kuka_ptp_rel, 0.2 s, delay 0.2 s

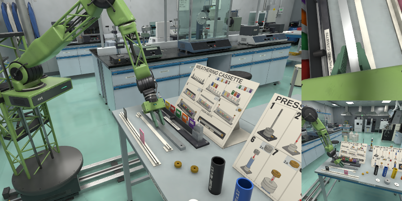R joints -5 53 111 -111 33 -22, 912 -48 10, 45 -48 -75, -73 -69 0, 26. Torso joints 628. Base. Camera 1138 -853 519, -29 87 -40, 95 30 -4

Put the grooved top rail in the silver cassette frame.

PTP_REL {A1 0.00, A2 -1.77, A3 0.20, A4 2.24, A5 -0.50, A6 -2.68}
GRIP(0.0)
